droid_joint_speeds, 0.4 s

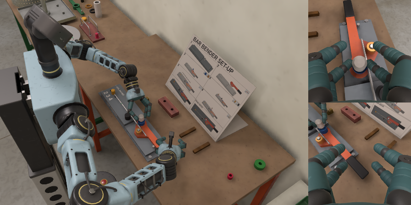R joints 42 105 -66 126 148 -31 11, 407 -264 164, 43 70 -57, 85 -53 0, 47, tips 19 -32 131, 19 31 131, -19 30 131, -19 -31 131. L joints 36 45 -60 119 -98 50 -128, 368 -24 93, 0 -80 -60, -100 1 0, 43, tips 19 30 131, 19 -29 131, -19 -19 130, -19 19 130. Torso joints 768. Base. Camera 84 -869 1145, 26 63 -73, 93 -38 0

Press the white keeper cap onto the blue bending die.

[0.00, 0.00, 0.00, 0.00, 0.00, 0.00, 0.00, 0.58, 0.000, 0.000, 0.000, 0.000, 0.000, 0.000, 0.000, 0.000, 0.000, 0.000, 0.000, 0.000, -0.02, -0.02, -0.02, -0.04, -0.01, -0.03, -0.04, 0.62, 0.000, 0.000, 0.000, 0.000, 0.000, 0.000, 0.000, 0.000, 0.000, 0.000, 0.000, 0.000, 0.000, 0.000, 0.000, 0.000]
